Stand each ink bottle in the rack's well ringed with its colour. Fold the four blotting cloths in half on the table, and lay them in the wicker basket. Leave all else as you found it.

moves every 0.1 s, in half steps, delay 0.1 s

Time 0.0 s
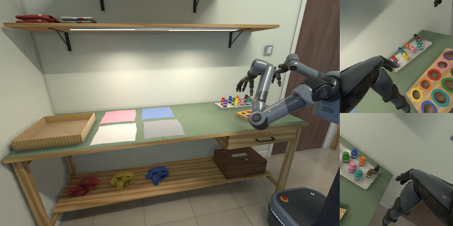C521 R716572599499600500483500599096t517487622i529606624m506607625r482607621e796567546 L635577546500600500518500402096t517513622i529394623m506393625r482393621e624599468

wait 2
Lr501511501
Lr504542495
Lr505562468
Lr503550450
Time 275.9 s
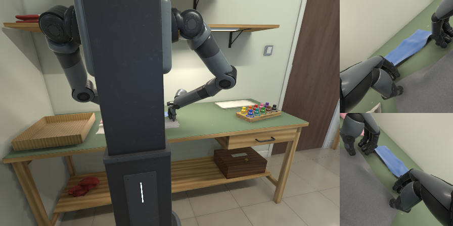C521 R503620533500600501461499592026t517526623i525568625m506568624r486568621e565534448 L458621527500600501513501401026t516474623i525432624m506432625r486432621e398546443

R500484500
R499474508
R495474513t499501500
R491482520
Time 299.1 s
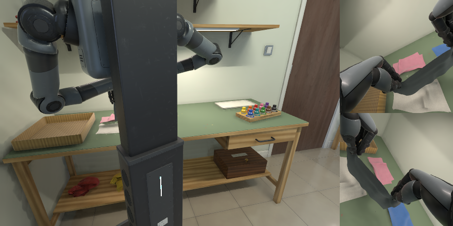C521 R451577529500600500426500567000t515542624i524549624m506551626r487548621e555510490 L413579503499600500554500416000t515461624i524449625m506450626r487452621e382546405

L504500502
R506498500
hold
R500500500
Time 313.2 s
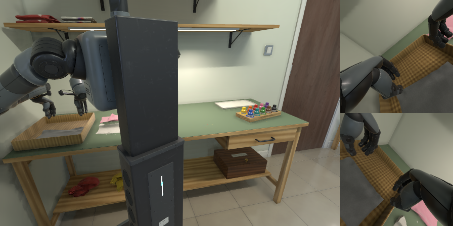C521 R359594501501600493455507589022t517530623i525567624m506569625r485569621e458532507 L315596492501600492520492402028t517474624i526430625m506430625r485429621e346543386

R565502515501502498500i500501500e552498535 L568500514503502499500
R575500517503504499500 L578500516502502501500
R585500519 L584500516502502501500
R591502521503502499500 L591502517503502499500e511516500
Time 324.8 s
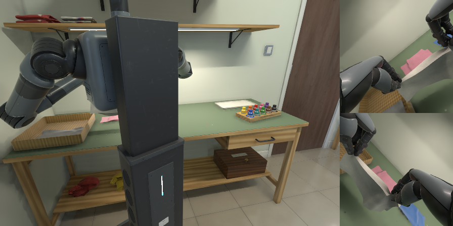C521 R423570512500600500458500591000t517539624i524553626m506556626r487547621e519534517 L379572501500600499518499402000t514461624i524451624m506448626r487452621e356556397

R455500503 L453500504
R444502504 L442500504500498500500
R433500504500498500500 L432500506
R422500504 L423500507e481480488
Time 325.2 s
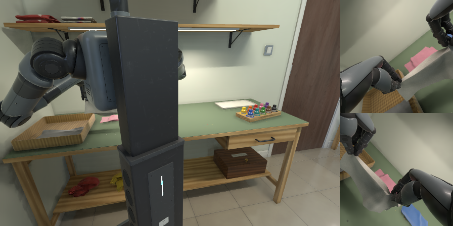C521 R412570512500600500458500591000t517539624i524553626m506556626r487547621e506537518 L368572502500600499519499402000t514461624i524451624m506448626r487452621e354553395

R413502505 L414500507502500501500e479478489
R406502506502500501500 L405500508
R402500506e408492496 L401500508
R402500506e411486490 L401498508
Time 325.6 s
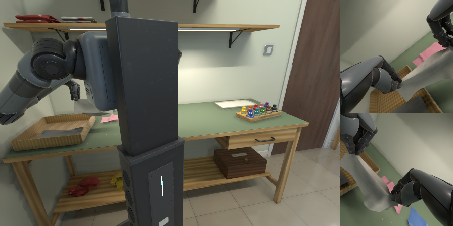C521 R393571513501600500458500591000t517539624i524553626m506556626r487547621e487537518 L348572503500600500519500402000t514461624i524452624m506448626r487452621e350549393

R402500506e413486485 L400500510
R399502507 L402502511
R400504510 L402504511
R403508513 L402506515
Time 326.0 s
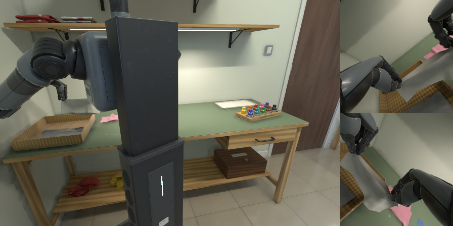C521 R371571515501600500458501591000t517539624i524553626m506556626r487547621e468534513 L327573505500600499519499402000t514461624i524452624m506448626r487452621e347544397

R405514519 L405512520
R411522525501498503500 L413520526502498501500
R423530528 L422530530
R442540525 L441542527
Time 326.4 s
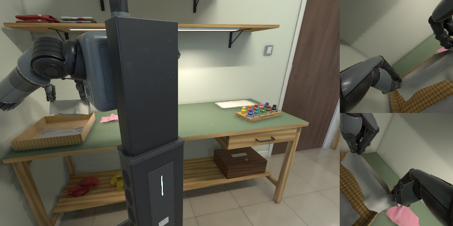C521 R351575519502600500457501590000t517539624i524553626m506556626r487547621e451530503 L307576509501600499519499402000t514461624i524452624m506448626r487452621e347539407

R459548520 L461550520
R480552511e480506474 L483552510
R494548504 L494548504
R499542502 L500540500
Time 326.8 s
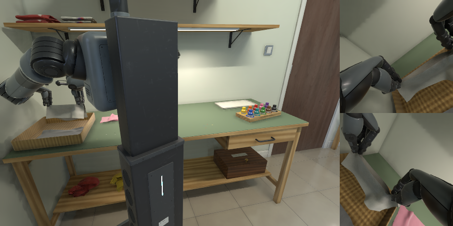C521 R344585522501600500457501590000t517539624i524553626m506556626r487547621e446531496 L299587513501600499519499402000t514461624i524452624m506448626r487452621e350538414

R501532503 L502532501
R502522501 L500522500
R500514500 L500514500
hold
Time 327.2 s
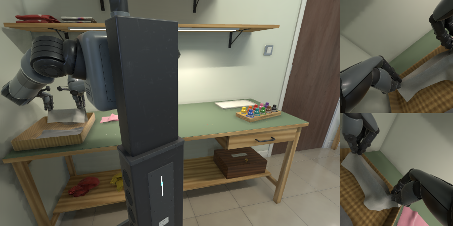C521 R344592522501600500457500590000t517539624i524553626m506556626r487547621e445533495 L299593513500600499519499402000t514461624i524452624m506448626r487452621e351540415

hold
hold
hold
hold
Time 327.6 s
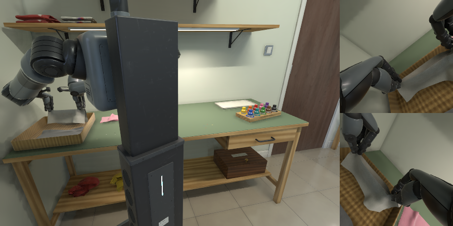C521 R344592522500600500457500590000t517539624i524553626m506556626r487547621e445533495 L299593513500600499519499402000t514461624i524452624m506448626r487452621e351540415

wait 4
R501502498502500501500 L501502498502500501500
R502504496 L502506496504500500500
R503508493506500502500 L501510492506500500500
R503512488509500504500 L501512487510500502500
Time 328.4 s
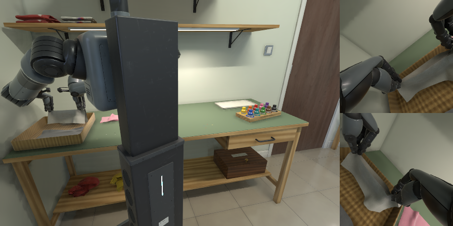C521 R344593522500600501457499590000t517539624i524553626m506556626r487547621e446534495 L299594512500600501519501402000t514461624i524452624m506448626r487452621e351541413

R503518482512500503500 L503518482512498503500
R505520478514498502500 L503518477514498504500
R506520470514498502500 L506520470514500502500
R507518464512500503500 L507518462514500502500
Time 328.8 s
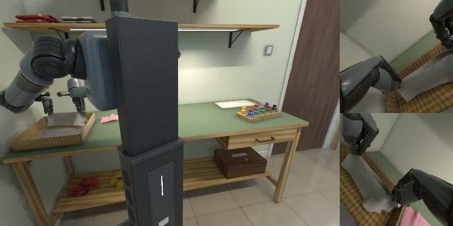C521 R345596518498599511457489589000t517539624i524553626m506556626r487547621e447537494 L300598509497599510520511403000t514461624i524452624m506448626r487452621e351548403

R507516457512500503500 L507516457512500503500
R509514454510500502500 L509514454510500502500
R509516454510500502500e499510491 L507514453510500502500
R507516453510500502500 L507518453508500501500
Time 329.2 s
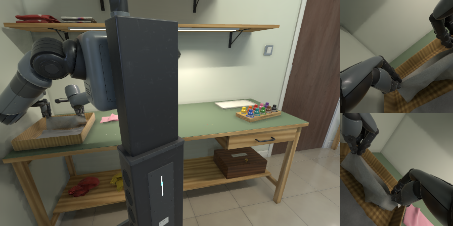C521 R346600509496598519457481588000t517539624i524553626m506556626r487547621e448541492 L302601500496598519519520404000t514461624i524452624m506448626r487452621e353553389

R507516453508500501500 L506518455508500501500
R507518453506500500500 L508518456508500501500
R508520456506500500500e493504486 L508518456508500501500
R510520456506500502500e489494491 L508520456506500500500e508502451
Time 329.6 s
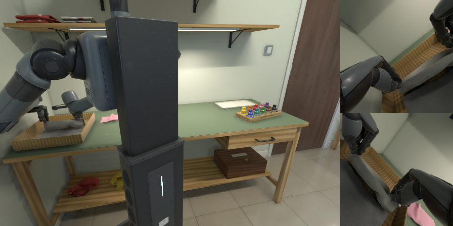C521 R348604499495597525457475587000t517539624i524553626m506556626r487547621e447543489 L303605490494597525519526405000t514461624i524452624m506448626r487452621e355555378

R508518456506500502500e487490490 L508522456504500500500
R508520456504500500500e485492485 L508522456504500500500
R508520456504500500500e488500482 L508520456506500500500
R508520456504500500500 L507520457
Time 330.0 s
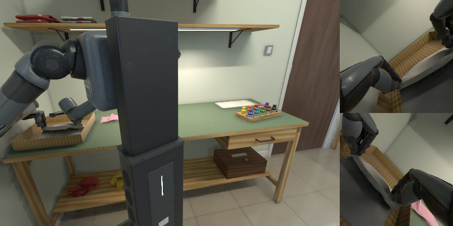C521 R350609489493595530458470586000t517539624i524553626m506556626r487547621e444542486 L305610479493595530519531407000t514461624i524452624m506448626r487452621e358556368

R508518460504500500500 L506520459504500502500
R507518464 L507518462504500500500
R507516468502500501500 L507516468
R504512471504500502500 L505514474502500501500
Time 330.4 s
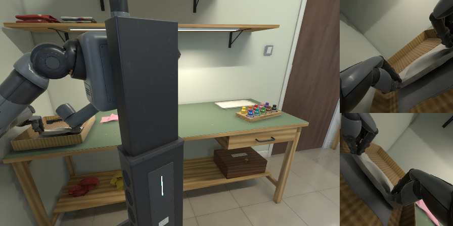C521 R351612482493595532458469585000t517539624i524553626m506556626r487547621e443545480 L307614472493594532519533407000t514461624i524452624m506448626r487452621e360555361

R503510477 L503512477502500501500
R503508482 L503508484
R503506488 L503506488
L502502494
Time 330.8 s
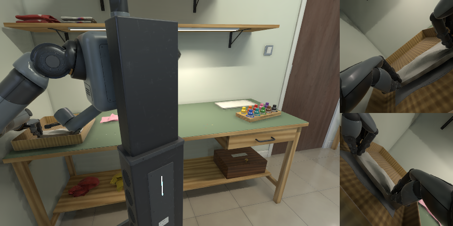C521 R352614477493594533458467584000t517539624i524553626m506556626r487547621e443546477 L307616467493594533519534408000t514461624i524452624m506448626r487452621e361555358

R501500498 L501500498
hold
hold
R501500498500498500500 L501500498
R502500496498496499500 L502500496498500499500
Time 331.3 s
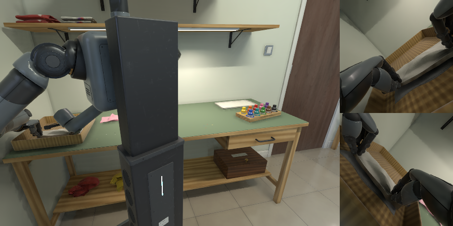C521 R352614476493594533457467584000t517539624i524553626m506556626r487547621e443546477 L307616467493594533519534408000t514461624i524452624m506448626r487452621e361555358

R502498494496498498500 L502498494496500500500
R503496493494500500500 L501498492494500500500
R503498488494500500500 L503498488492500499500
R504500486492500499500 L504498486492500499500
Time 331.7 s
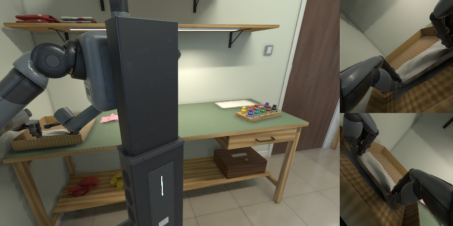C521 R352614475493595529456471585000t517539624i524553626m506556626r487547621e443546479 L308616465494595529519530406000t514461624i524452624m506448626r487452621e361554357

R504500484493500497500 L503500484492500499500
R504500486493500497500 L502500486492500499500
R502502486494500500500 L503502488494500498500
R502502490496500500500 L502502490496500498500
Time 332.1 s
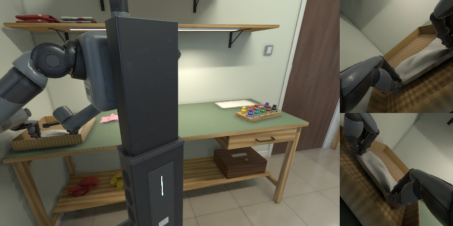C521 R353614471494597524456476586000t517539624i524553626m506556626r487547621e444547479 L308616462495597524519524405000t514461624i524452624m506448626r487452621e361552355

R500502494496500498500 L500500494
R502500496e497494501 L502500496497500501500
R501500498
hold
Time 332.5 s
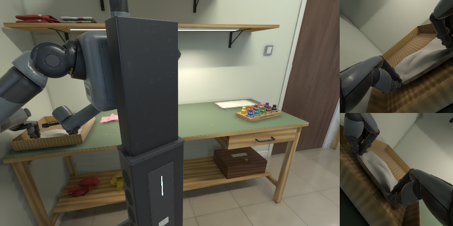C521 R353615470495597523456478587000t517539624i524553626m506556626r487547621e443546479 L309616461495597522519523405000t514461624i524452624m506448626r487452621e361552354

L500500500
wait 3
R501498503498498499500 L499498502498500499500
R500494504 L498494504
R499490508496500500500 L500490506496500498500
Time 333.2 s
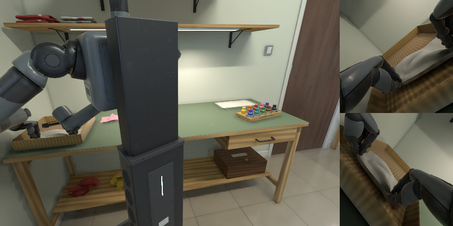C521 R353614470495597522455478587000t517539624i524553626m506556626r487547621e444546480 L308616461495598522519522404000t514461624i524452624m506448626r487452621e360552355

R499484508496500500500e496482520 L500484511496500498500
R498478514494500500500e493470527 L498478514494500498500
R498476521493500497500e497472527 L497476518494500500500
R496472524493500497500e500470530 L496472524492500499500
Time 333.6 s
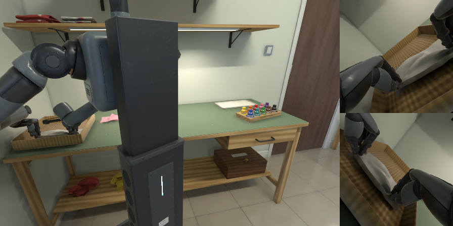C521 R353611473495598518455482587000t517539624i524553626m506556626r487547621e443541485 L308612463496598518519519404000t514461624i524452624m506448626r487452621e358551357

R496468531492500499500e499464534 L496468529490500498500
R494470534490500498500e504470532 L494468534492500499500
R493472538490500498500e508480527 L495470537492500499500
R494472539492500499500e509482525 L494472539492500499500
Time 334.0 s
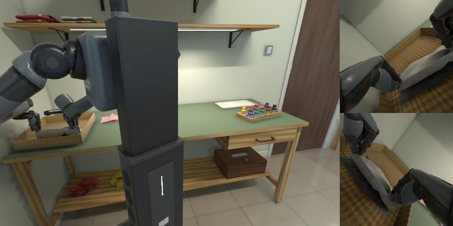C521 R351604479497599512455488588000t517539624i524553626m506556626r487547621e444535491 L307606470498599512520512403000t514461624i524452624m506448626r487452621e354549364

R494472541493500497500 L492472540492500499500
R494474541493500497500 L494476541492500499500
R495478543494500500500 L494478541494500500500
R493480543494500500500 L495478543496500498500
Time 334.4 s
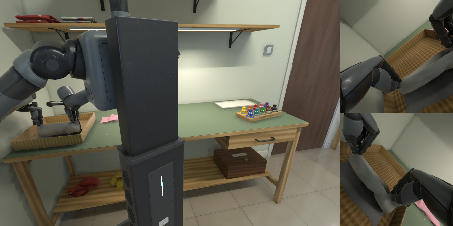C521 R350599488499600506455494589000t517539624i524553626m506556626r487547621e446532496 L305601478499600506520506402000t514461624i524452624m506448626r487452621e351548374

R493482543494500500500 L494480545496500498500
R494484545 L492482544496500500500
R492484544496500498500 L492484544496500500500
R492484544496500498500 L493484543496500500500
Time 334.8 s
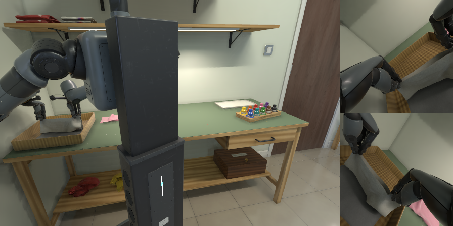C521 R348595497499600502455497589000t517539624i524553626m506556626r487547621e447530499 L304597487500600503520503402000t514461624i524452624m506448626r487452621e348546385

R493482543e502482512 L493482543
R495478542497500501500 L494478539498500499500
R495476537 L495476537498500499500
R496476531 L494474530
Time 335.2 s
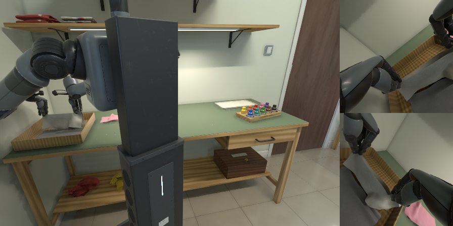C521 R347591506499600500455500589000t517539624i524553626m506556626r487547621e447526501 L302593496501600500519500402000t514461624i524452624m506448626r487452621e347544395

R496478524 L496476524
R497480518 L497480518
R497484512 L499486513
R499490508 L499490508
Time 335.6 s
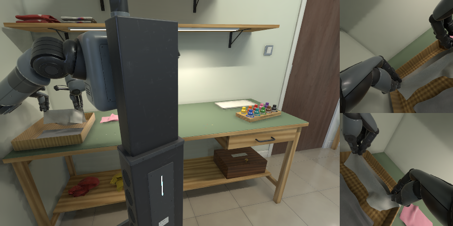C521 R346586511499600500455500589000t517539624i524553626m506556626r487547621e448525502 L301588501501600500520500402000t514461624i524452624m506448626r487452621e347542400

R500494506 L500494504
R501496503
hold
hold
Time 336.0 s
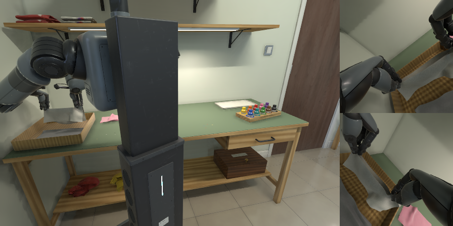C521 R346585512499600500455500589000t517539624i524553626m506556626r487547621e448524502 L301587502501600500520500402000t514461624i524452624m506448626r487452621e347542400

R500500500
hold
hold
hold
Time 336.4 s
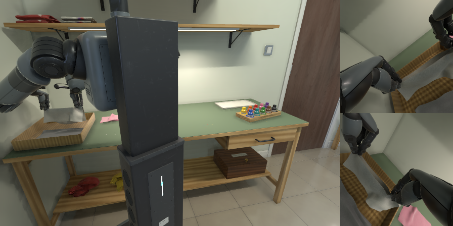C521 R346585512499600500455500589000t517539624i524553626m506556626r487547621e448524502 L301587502500600500520500402000t514461624i524452624m506448626r487452621e347542400

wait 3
R498500504501500498500 L498500504
R499500508 L498500510499500502500
R497502516503500499500 L499502517501500503500
R496504524504500500500 L496504524504500502500
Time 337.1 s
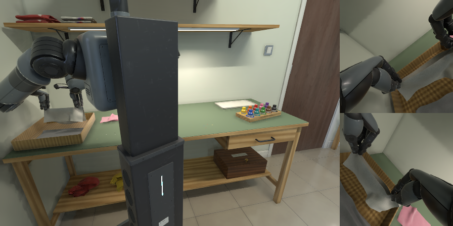C521 R345586514500600501455499589000t517539624i524553626m506556626r487547621e447524501 L301587504500600500520501402000t514461624i524452624m506448626r487452621e347541402

R495506533504500502500 L495506533504500502500
R494508539506500502500 L494506541506500502500
R493510547506500500500 L491508546508500501500
R492508549508500501500 L492508551508500501500
